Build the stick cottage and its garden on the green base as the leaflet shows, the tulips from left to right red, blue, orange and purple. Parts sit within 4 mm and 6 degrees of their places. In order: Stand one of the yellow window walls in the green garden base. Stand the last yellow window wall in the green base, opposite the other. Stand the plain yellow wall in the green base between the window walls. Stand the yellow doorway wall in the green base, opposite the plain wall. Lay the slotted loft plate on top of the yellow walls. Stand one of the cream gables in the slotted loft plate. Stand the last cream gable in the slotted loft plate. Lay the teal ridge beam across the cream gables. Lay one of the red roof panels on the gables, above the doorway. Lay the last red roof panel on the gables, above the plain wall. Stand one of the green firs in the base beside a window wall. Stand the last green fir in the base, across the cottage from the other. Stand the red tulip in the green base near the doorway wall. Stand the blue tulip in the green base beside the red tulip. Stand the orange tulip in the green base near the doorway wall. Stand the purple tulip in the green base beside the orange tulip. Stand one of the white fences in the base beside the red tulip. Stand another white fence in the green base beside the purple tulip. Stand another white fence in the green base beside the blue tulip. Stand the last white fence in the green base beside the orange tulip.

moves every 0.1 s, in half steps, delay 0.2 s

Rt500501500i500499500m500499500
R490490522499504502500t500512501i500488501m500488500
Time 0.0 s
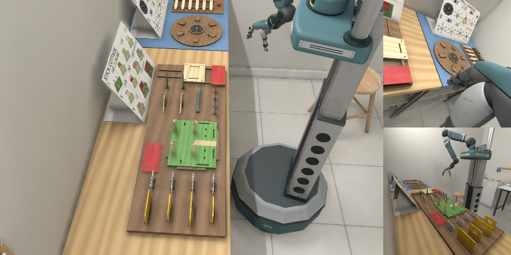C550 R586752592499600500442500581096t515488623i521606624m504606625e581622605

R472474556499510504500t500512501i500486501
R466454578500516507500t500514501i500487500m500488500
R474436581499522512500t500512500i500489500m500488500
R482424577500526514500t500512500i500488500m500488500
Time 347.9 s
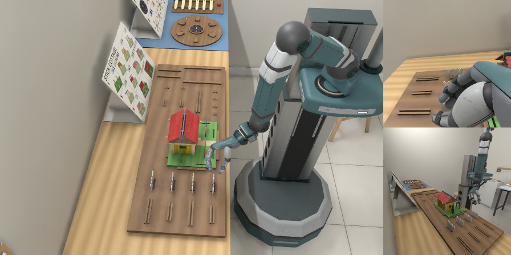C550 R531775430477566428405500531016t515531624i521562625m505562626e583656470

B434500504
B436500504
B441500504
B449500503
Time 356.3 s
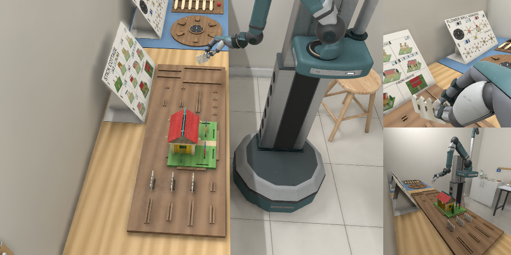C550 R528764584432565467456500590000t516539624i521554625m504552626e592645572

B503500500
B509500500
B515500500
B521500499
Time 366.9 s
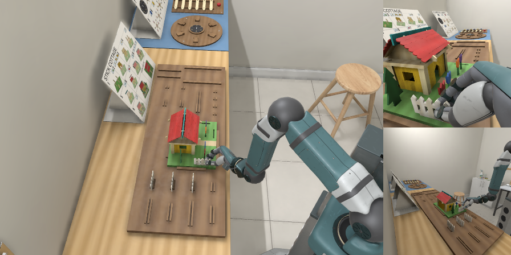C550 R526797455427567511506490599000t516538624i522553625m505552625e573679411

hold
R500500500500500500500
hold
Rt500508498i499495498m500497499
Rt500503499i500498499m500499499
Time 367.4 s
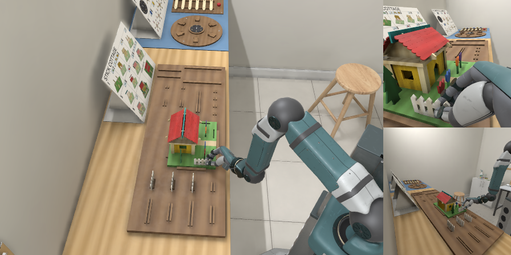C550 R526798455427568511506491599000t516538624i522553625m505552625e573680411

Rt500499500i500501500m500501500
Rt500497500i500503500m500503500
Rt500495500i500505500m500505500
Rt500493500i500507500m500509500
Rt500496500m500507500
hold
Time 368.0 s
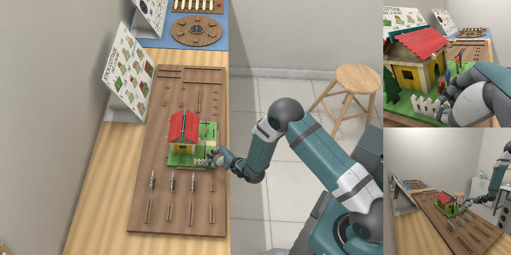C550 R526798455427568511506491599008t516534624i522557625m505557626e573680411

R500496500
R503478499
R503456499
R503438499
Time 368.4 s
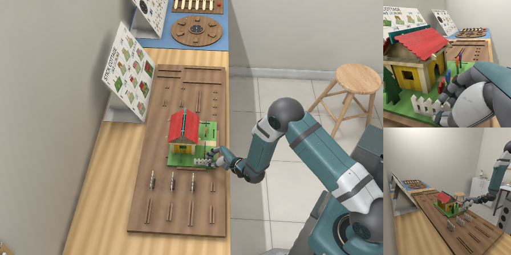C550 R526797455427568511506491599016t516531624i522562625m505562626e573680411

R502428501
R488424514
R471422531
R456430547
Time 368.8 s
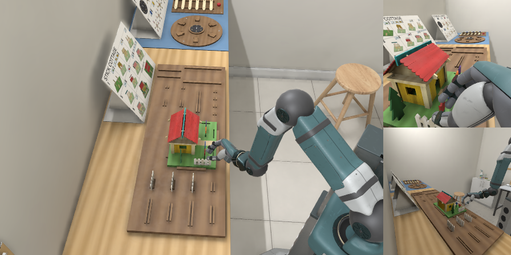C550 R527784455427568511507491599016t516531624i522562625m505563626e576669408

R451442554
R465466537
R487486515
hold
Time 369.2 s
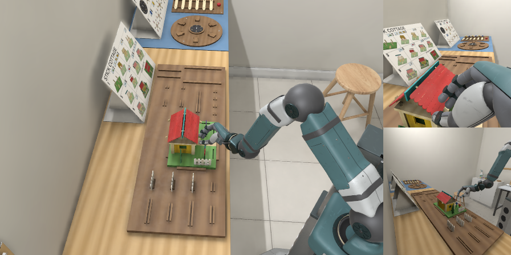C550 R518771465427568511506491599016t516531624i522562625m505563626e579660403

hold
hold
B500500507
B500500519
R498500499 B500500535
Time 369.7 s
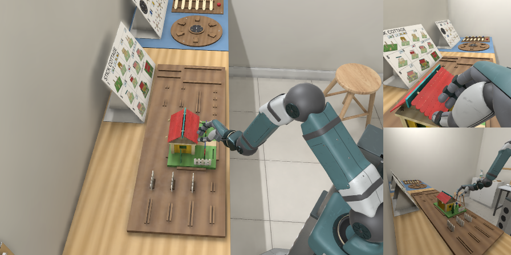C550 R518770465427568511506491599016t516531624i522562625m505563626e579659403

B500500549
R498500499 B500500560
R499500497 B500500568
R499500497500500500500 B500500574
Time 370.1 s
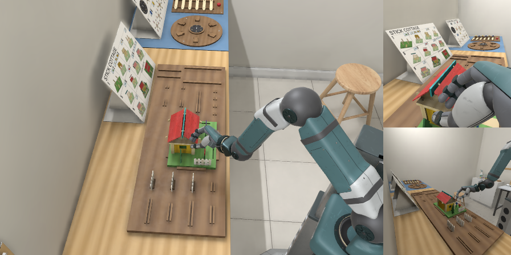C550 R509770455426568504497491600016t516531624i522562625m505563626e575659398

B500500577
B500500577
B500500574
B500500568
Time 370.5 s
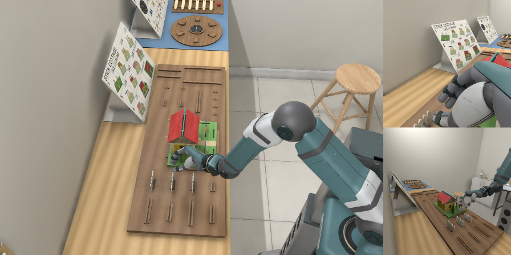C550 R491770427427568489477491597016t516531624i522562625m505563626e568659385

B500500559
B500500548
R500500500 B500500535
B500500521
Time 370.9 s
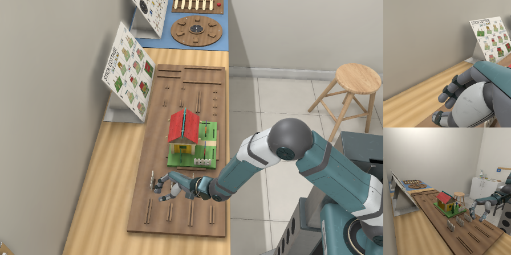C550 R481770398431568475458491590016t516531624i522562625m505563626e565659372

R501500503 B499500508
B496500500
B491500498
B485500499
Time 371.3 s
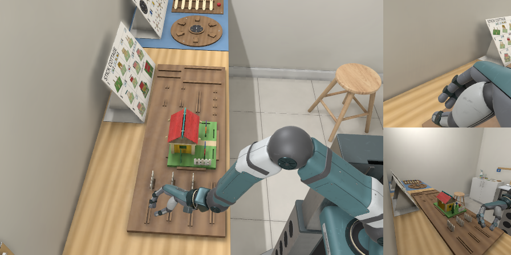C550 R479770387433568470452491587016t516531624i522562625m505563626e564659368

B480500500
B475500501
B470500501
B464500501
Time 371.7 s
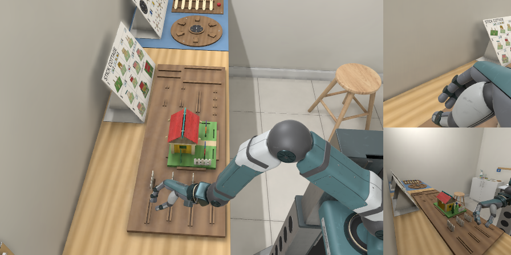C550 R479770393433568470452491587016t516531624i522562625m505563626e564659373

B459500501
B455500501
B451500501
B446500502
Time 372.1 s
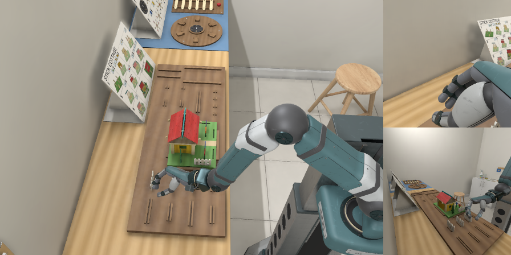C550 R480770407433568470452491587016t516531624i522562625m505563626e565659388

B442500502
B439500501
B436500501
B433500501
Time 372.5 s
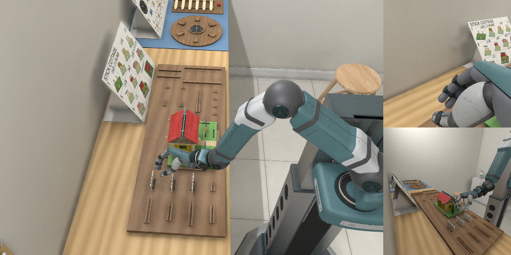C550 R481770429433568470452491587016t516531624i522562625m505563626e566659409

B430500501
B428500501
B425500501
B424500502
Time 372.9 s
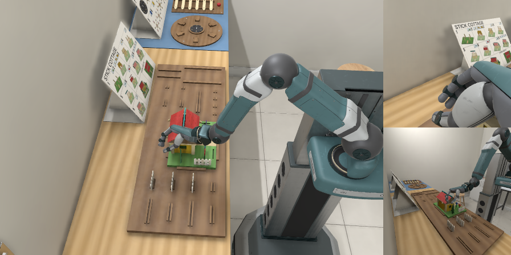C550 R483770456433568470451491587016t516531624i522562625m505563626e568659437

B423500502
B422500502
B422500501
B422500501
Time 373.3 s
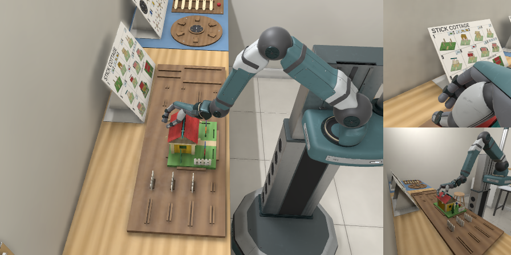C550 R484770487433568469451491587016t516531624i522562625m505563626e570659468

B422500501
B423500501
B425500501
B426500502
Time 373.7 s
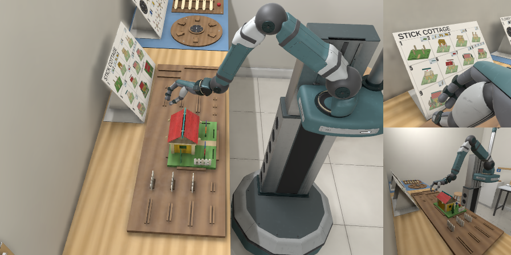C550 R486770519433568469451491587016t516531624i522562625m505563626e571659500

B428500502
B430500501
B433500501
B436500501
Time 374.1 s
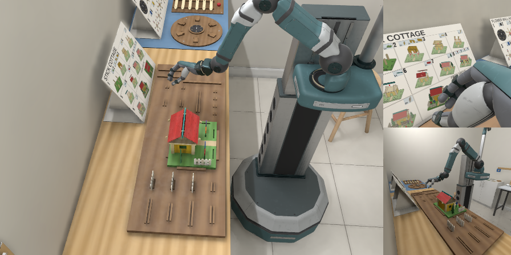C550 R487770549433568469450491586016t516531624i522562625m505563626e573659531

B439500501
B443500501
B447500501
B451500501
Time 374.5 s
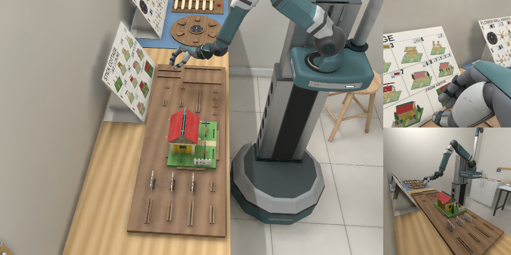C550 R489770576433568469450491586016t516531624i522562625m505563626e574659558

B455500501
B460500501
B465500500
B470500500
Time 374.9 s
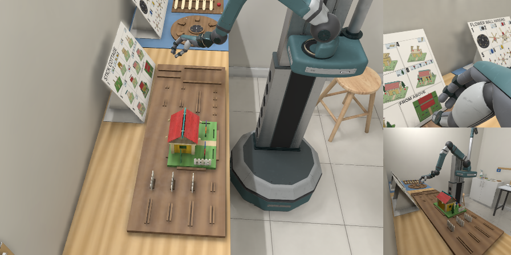C550 R489770596433568468450491586016t516531624i522562625m505563626e575659578

B475500500
B481500501
B486500500
B492500500
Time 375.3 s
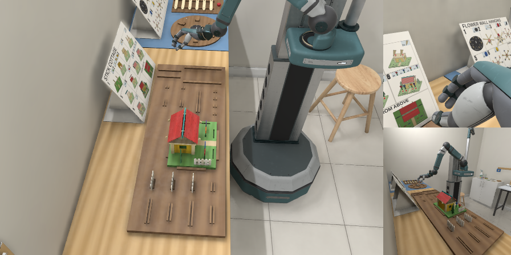C550 R490770609433568468450491586016t516531624i522562625m505563626e575659591

hold
hold
B500500500
R498500496
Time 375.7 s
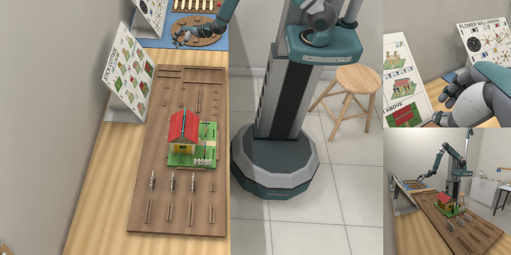C550 R490770613433568468450491586016t516531624i522562625m505563626e576659595

R489498480500496500500
R475496447500490500500
R460494410497484501500
R450492374497478501500
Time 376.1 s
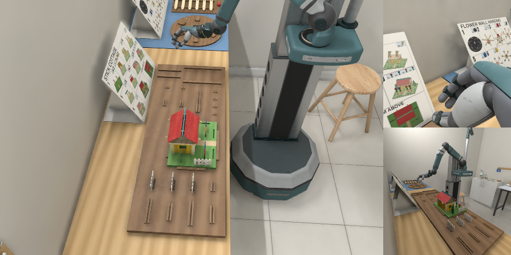C550 R489770611434568467449491585016t516531624i522562625m505563626e575659594

R445490335496472499500
R447488297496466499500
R456484265496462499500
R473482237496458499500
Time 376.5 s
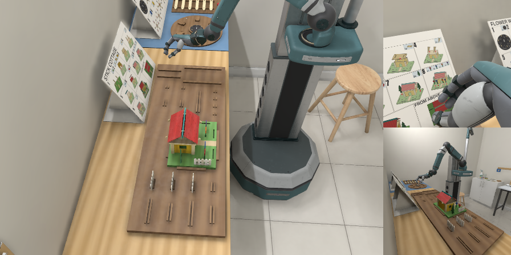C550 R481769591438567459439492579016t516531624i522562625m505563626e572660583

R495478219496456499500
R522478208494454498500
R548476209494456498500
R570476219494456498500
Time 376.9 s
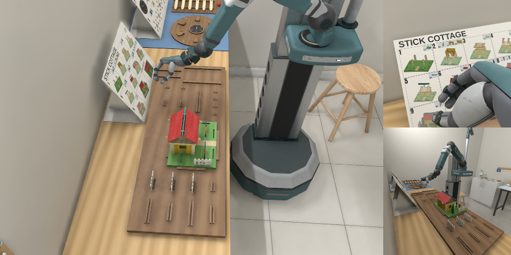C550 R474765534455566439417495556016t516531624i522562625m505563626e572662561

R591476238495458497500
R602476267495462497500
R605478298497468498500
R597482336497472498500
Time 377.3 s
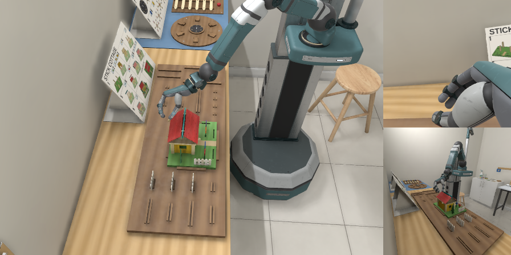C550 R487760478477564427404498528016t516531624i522562625m505563626e578664538

R581486376497478498500
R558490418498486499500
R534496458
hold
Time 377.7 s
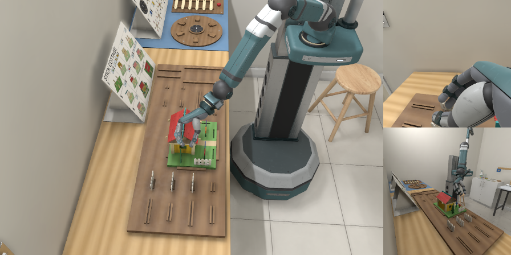C550 R504757446492563423401500510016t516531624i522562625m505563626e587665525

R505500496
hold
R501500498499500502500
R500518500
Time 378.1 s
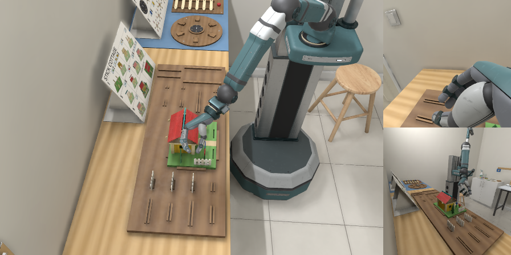C550 R510756438496563422400501506016t516531624i522562625m505563626e589665523

R500556500500500500500
R500588500
R498600499
R500600500
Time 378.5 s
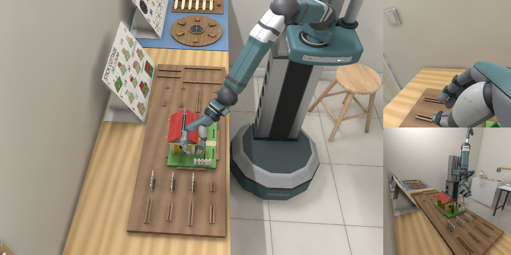C550 R511759438496562422400500506016t516531624i522562625m505563626e587668522

R501598503
R501582503
R499544502
R499510502
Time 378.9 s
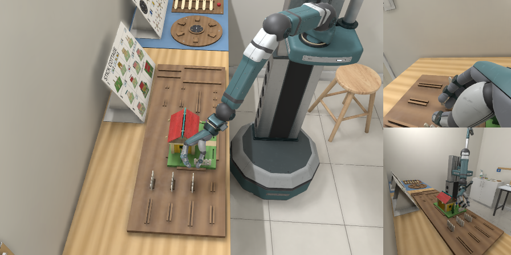C550 R511779437496562422400500505016t516531624i522562625m505563626e583684518

hold
hold
R500524500
R500546500
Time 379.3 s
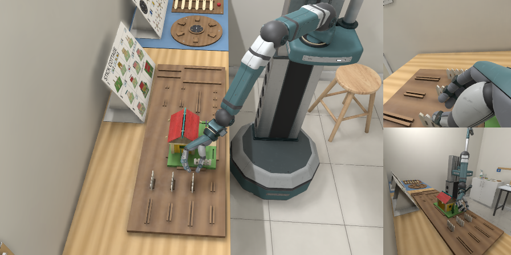C550 R511787438496562422400500506016t516531624i522562625m505563626e582688517

R500556500
R500548500
R500528500
R500510500
